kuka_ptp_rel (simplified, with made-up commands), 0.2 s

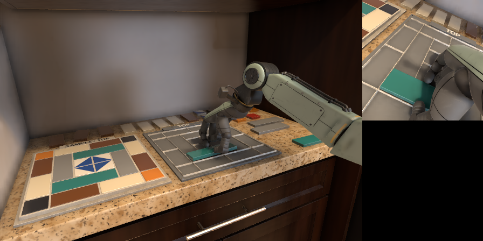R joints -3 18 94 9 -80 15, 676 99 16, -10 29 -95, 99 -8 -12, 26, tips 22 26 129, 22 86 131, 8 54 75, -13 51 68. Torso joints 732. Base. Camera 151 501 341, 82 -47 -32, -50 -86 -3

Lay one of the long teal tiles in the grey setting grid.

PTP_REL {A1 -0.06, A2 0.07, A3 -0.25, A4 -0.03, A5 0.17, A6 0.03}
GRIP(10.5)
